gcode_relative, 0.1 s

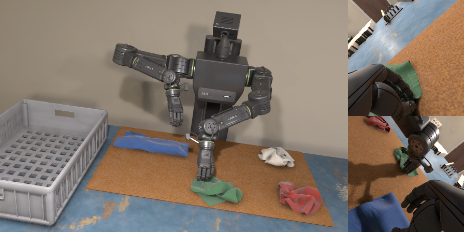R 423 -175 123, 0 0 -100, 91 42 0, 34, tips 13 16 104, 18 63 105, 3 63 105, -10 63 102, -24 65 92. L 664 -43 12, 0 0 -100, -100 -8 0, 0, tips 13 -33 103, 18 -50 104, 4 -41 105, -10 -43 102, -23 -44 92. Base. Camera 1856 -92 807, -91 -6 -41, -11 99 10

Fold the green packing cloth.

T1 G91 G1 X0.0 Y0.0 Z0.0 A0.0 B0.0 C0.0 S34.4
T2 G91 G1 X0.0 Y0.0 Z0.0 A0.0 B0.0 C0.0 S0.0
